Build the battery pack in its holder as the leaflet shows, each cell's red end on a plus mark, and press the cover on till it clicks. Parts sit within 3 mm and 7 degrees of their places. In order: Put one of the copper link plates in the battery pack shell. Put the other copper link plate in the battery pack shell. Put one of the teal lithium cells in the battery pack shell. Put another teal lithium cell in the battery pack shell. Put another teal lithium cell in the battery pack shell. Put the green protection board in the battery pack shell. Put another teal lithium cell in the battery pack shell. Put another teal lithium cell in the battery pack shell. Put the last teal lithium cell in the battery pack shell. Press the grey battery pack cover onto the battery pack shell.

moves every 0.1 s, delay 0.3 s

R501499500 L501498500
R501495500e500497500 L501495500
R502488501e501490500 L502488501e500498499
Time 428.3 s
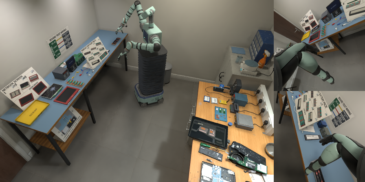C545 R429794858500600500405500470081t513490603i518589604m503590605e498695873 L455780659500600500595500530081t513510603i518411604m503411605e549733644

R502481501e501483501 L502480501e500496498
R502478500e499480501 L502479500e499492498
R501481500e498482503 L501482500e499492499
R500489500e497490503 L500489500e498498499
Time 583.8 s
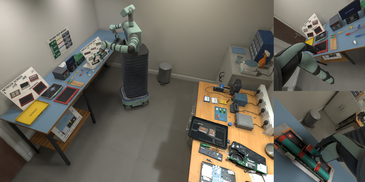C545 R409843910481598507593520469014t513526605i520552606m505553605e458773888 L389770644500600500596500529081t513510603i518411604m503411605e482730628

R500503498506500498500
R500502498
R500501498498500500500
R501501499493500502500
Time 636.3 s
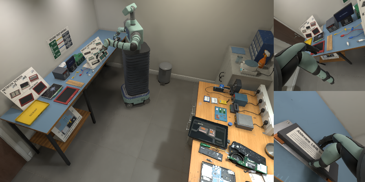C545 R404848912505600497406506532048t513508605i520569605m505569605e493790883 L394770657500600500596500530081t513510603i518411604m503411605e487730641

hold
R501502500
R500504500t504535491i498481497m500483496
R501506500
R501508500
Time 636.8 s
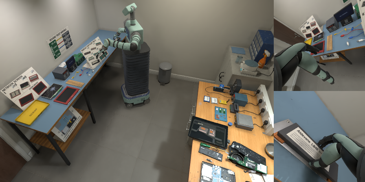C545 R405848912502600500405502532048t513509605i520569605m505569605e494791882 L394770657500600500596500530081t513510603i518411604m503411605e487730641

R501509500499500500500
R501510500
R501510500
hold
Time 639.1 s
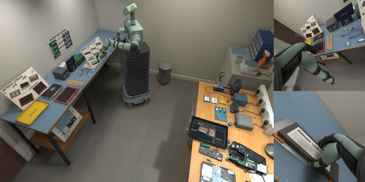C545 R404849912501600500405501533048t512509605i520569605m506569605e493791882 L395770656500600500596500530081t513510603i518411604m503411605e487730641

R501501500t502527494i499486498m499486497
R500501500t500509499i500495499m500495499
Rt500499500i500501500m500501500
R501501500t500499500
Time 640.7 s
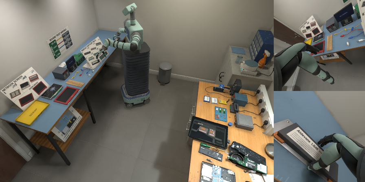C545 R405849912501600500405501533068t512499604i520579605m506580605e494791882 L395770657500600500596500530081t513510603i518411604m503411605e487730641

R500465500i500504499e504487509
R500464500
R500467500
R500480500
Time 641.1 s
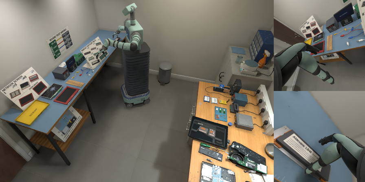C545 R405838912501600500406501533081t513490603i520587605m506589605e496787884 L395770657500600500596500530081t513510603i518411604m503411605e487730641

hold
hold
R500499500
hold
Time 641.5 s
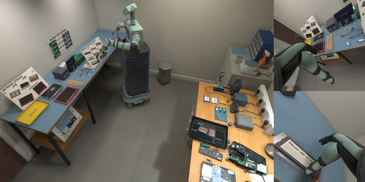C545 R405827912501600500405501533081t513489603i520589604m506590605e498781888 L395770657500600500596500530081t513510603i518411604m503411605e487730641

hold
hold
hold
hold
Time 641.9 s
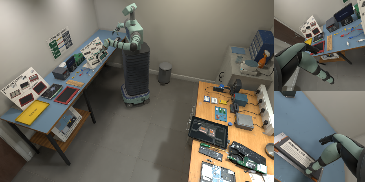C545 R405827912501600500405501533081t513489603i520589604m506590605e497781888 L395770657500600500596500530081t513510603i518411604m503411605e487730641

hold
hold
hold
hold
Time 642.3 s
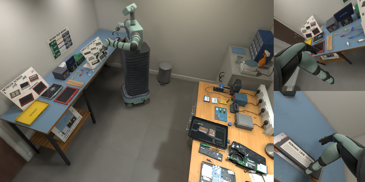C545 R405827912501600500405501533081t513489603i520589604m506590605e497781888 L395770657500600500596500530081t513510603i518411604m503411605e487730641

done
